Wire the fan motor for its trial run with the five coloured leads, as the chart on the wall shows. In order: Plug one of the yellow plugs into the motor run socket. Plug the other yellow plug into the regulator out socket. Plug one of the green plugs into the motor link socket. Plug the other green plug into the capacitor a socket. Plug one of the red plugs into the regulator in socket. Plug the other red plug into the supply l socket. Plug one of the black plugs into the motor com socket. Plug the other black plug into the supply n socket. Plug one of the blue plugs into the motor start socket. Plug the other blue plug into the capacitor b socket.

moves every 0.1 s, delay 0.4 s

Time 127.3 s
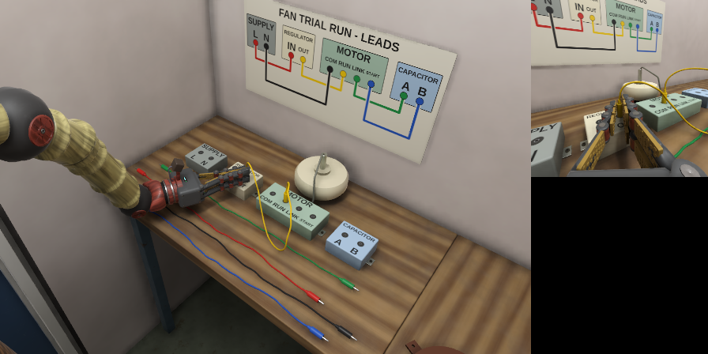C541 R485675458591503542542499409010e407585378

R499498499
hold
hold
R500500498
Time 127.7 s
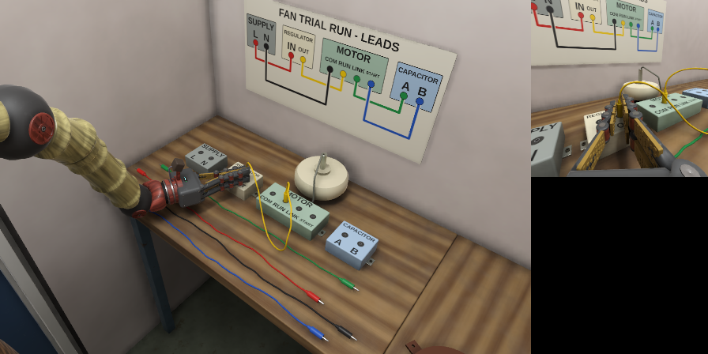C541 R485675458591504542542499409010e407583377

hold
hold
hold
R500500499500500500512
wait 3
R500500498
hold
R499500498
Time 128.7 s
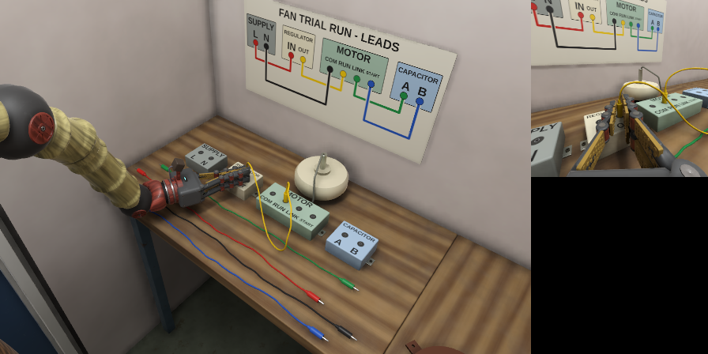C541 R485675458591504542542499409016e407583377

R496499498
R492497496
R486494493500501500500
R480491490501501501507
R474481489502502504500
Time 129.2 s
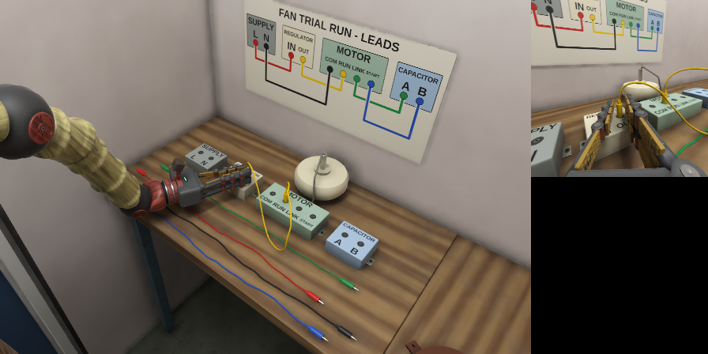C541 R485675458591504542542499409022e407583377

R471470488503504509500
R470457492504507514500
R471451495505509519500
R472449500506511523500
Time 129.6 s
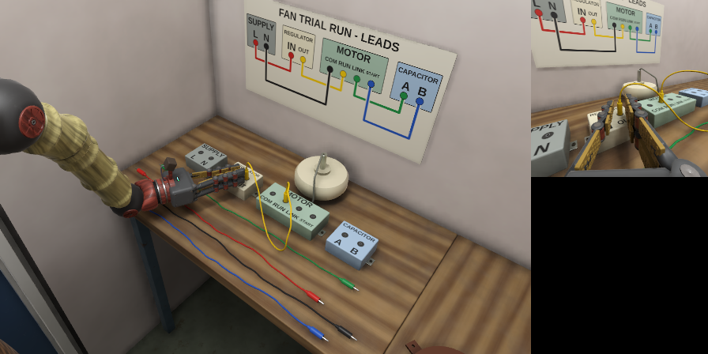C541 R478672455591504542542500409022e402576376

R473452503506512525500
R473460508505512526500
R473467511505512526500
R474476514505511526500
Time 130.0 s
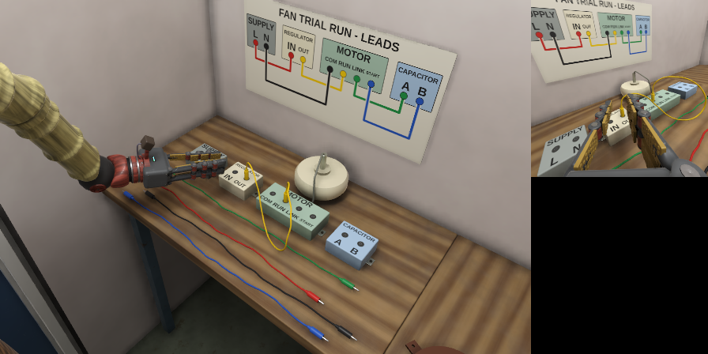C541 R467657452592519535534511407029e395557372

R475484516505511526500
R476493518504511527500
R477500520503512527500
R478508521503512527500
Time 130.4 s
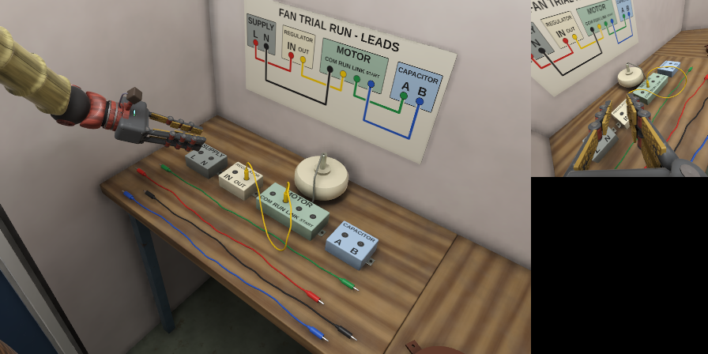C541 R455640455583552522509527404029e389531364

R479516520502512526500
R481524519502512526500
R482531519502512526500
R483538518502512526500
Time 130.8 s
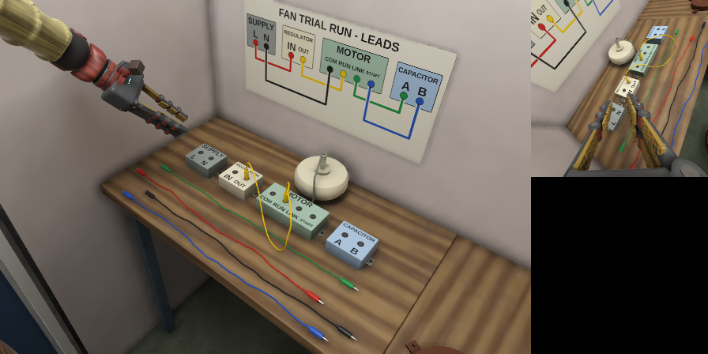C541 R446637461565575514486530406029e391526366

R485544515502513526500
R488548512502513524500
R491547509502511521500
R494540506501508516500
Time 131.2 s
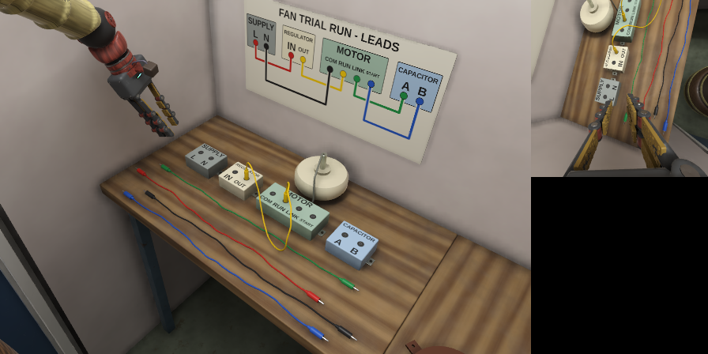C541 R436648471532595506457520412029e398534377

R496531503501505511500
R498519501501503506500
R499510499
R500503499
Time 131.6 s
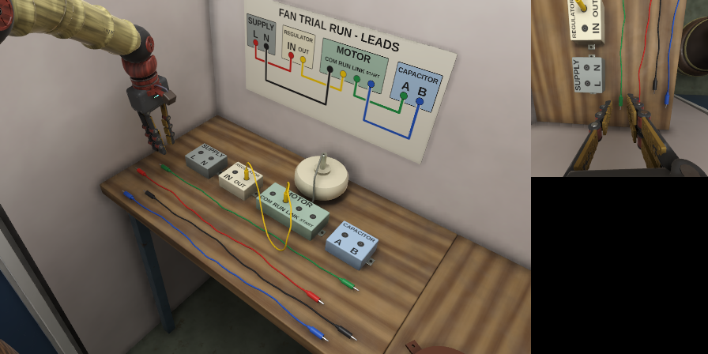C541 R431667476502600504439504421029e407549385

hold
hold
hold
R501505499500500500493
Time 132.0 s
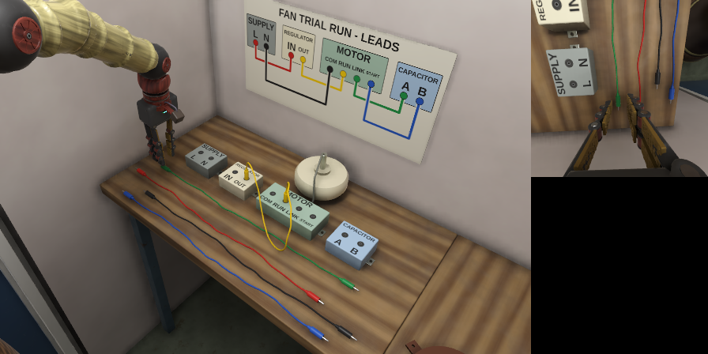C541 R430674476494600504436500423029e409553386

R501511500
R502519500
R502522501501500499500
R501522500
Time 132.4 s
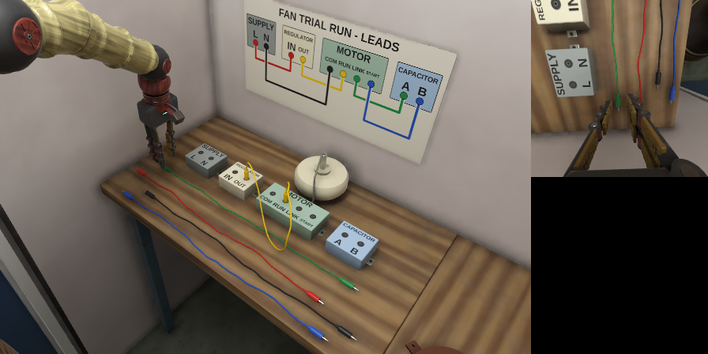C541 R431674477494600504436500423029e409554387

R499518499
R499511499
R499506499
hold
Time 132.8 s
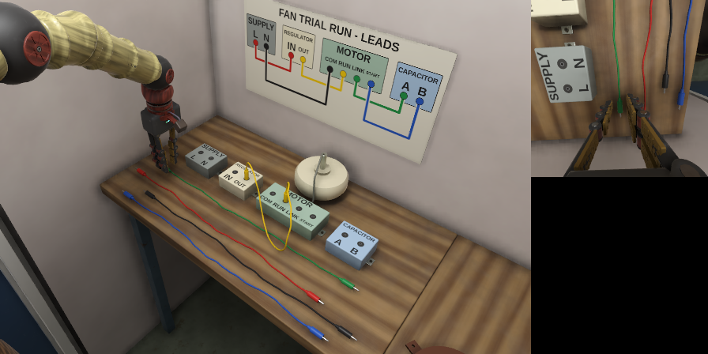C541 R431682477495600504436500423025e410558388

R500502499
R500502499500500500478
hold
hold
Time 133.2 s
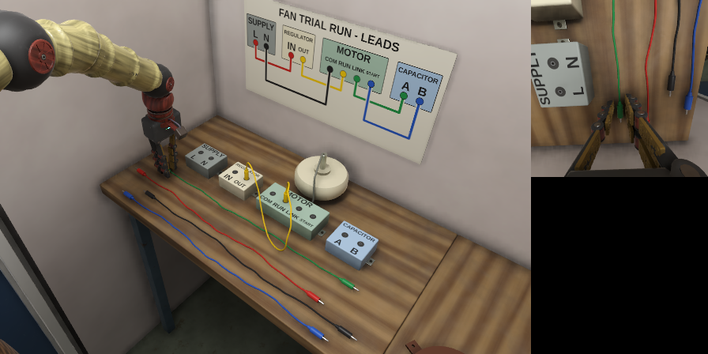C541 R431686477495600505436501423022e410561389

hold
hold
hold
hold
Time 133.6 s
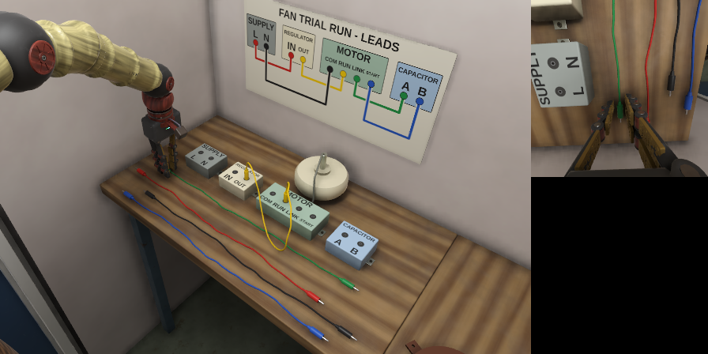C541 R431686477495600504436500423020e410562389

hold
hold
hold
R500498499
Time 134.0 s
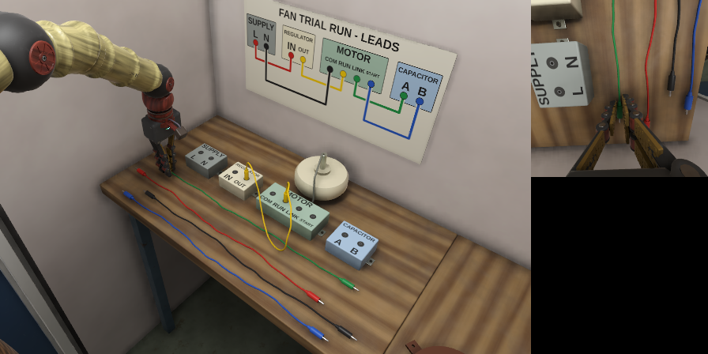C541 R431686477495600504436500423010e410562389

R501494498501500500500
R504483495503501498500
R509472491506502495500
R516460485510504490500
R522455480513505486500
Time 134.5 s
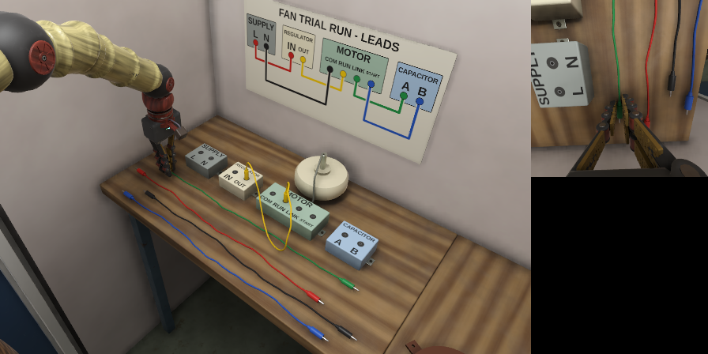C541 R431686478495600505436500423010e410561389

R526458478514504483500
R527466479512503481500
R526472481510503481500
R525475483508502480500
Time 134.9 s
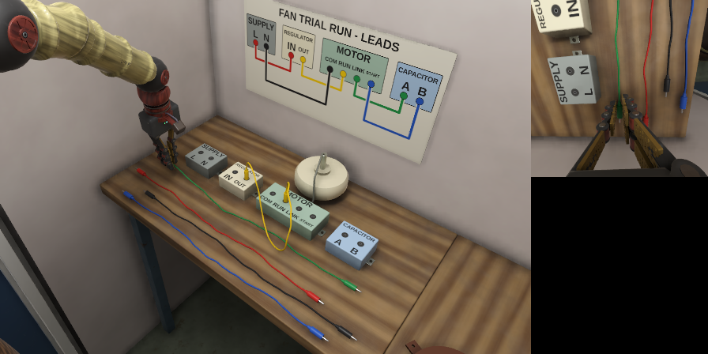C541 R436674474505599516434515427010e407542378

R526478482507502479500
R527480482506501477500
R532480481505500474500
R536479480504499470500
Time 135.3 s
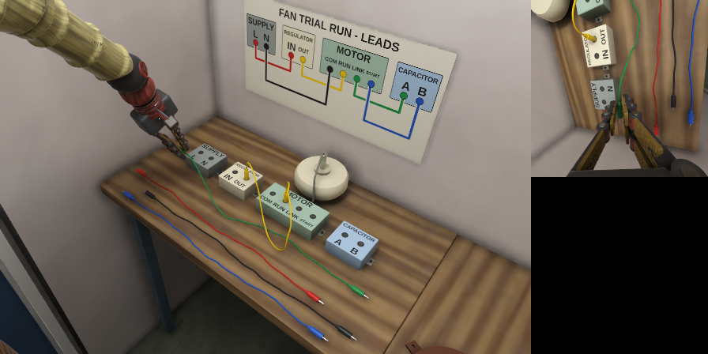C541 R447659466530590532438544435010e403531365

R540480479502498467500
R543481478501496465500e498526487
R545483478498494465500e507520497
R546485478496492466500
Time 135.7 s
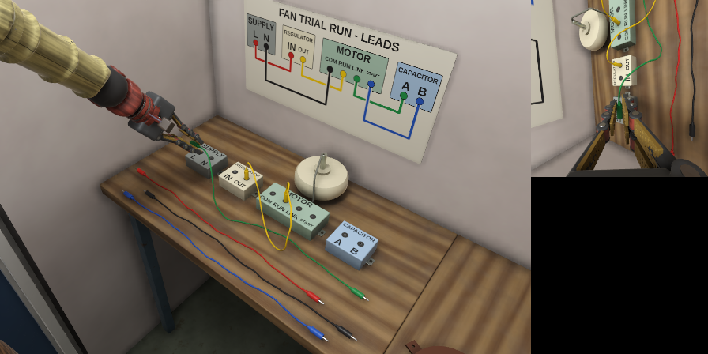C541 R459651459557572539457567439010e398537352

R547487478492491467500
R548490478489490468500
R549493479485490470500
R551496479482492473500
